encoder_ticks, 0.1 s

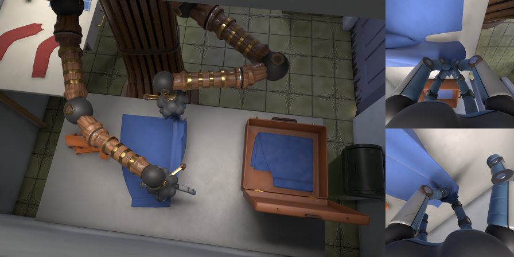R joints -3 74 -69 57 66 -94 63, 792 151 170, 1 7 -100, 99 -14 0, 1, tips 0 -15 178, 115 0 177, 0 6 179, -116 0 177. L joints 53 88 -89 140 88 -98 123, 459 197 237, 1 10 -99, -80 -60 -7, 11, tips 0 16 176, 10 0 173, 2 -14 174, -13 1 174. Torso joints 343. Base. Camera 978 290 1477, -34 -2 -94, 1 100 -2
2019,2893,1267,2693,2805,974,2762,1,0,-15,178,115,0,177,0,6,179,-116,0,177,2656,3049,1034,3636,3047,934,3450,11,0,16,176,10,0,173,2,-14,174,-13,1,174,343,0,0,2048

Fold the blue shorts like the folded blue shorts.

2010,2895,1268,2683,2801,978,2762,0,0,7,163,115,0,177,0,-27,151,-116,0,177,2666,3049,1034,3637,3047,933,3440,0,0,-1,165,-12,0,158,0,9,158,10,0,158,343,-1,-7,2048
